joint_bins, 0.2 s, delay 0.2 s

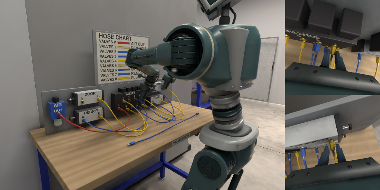R joints 94 56 -107 93 -110 53 -134, 587 -322 167, 49 0 -87, 0 -100 0, 22. L joints 87 -6 -108 62 -115 64 -101, 584 -84 126, 49 -1 -87, 0 -100 0, 17. Torso joints 479. Base. Camera -284 721 397, 72 -66 -21, -68 -73 1

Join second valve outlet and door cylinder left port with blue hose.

132 131 129 134 128 133 129 48 132 130 129 135 129 131 131 64 128 128 128 128
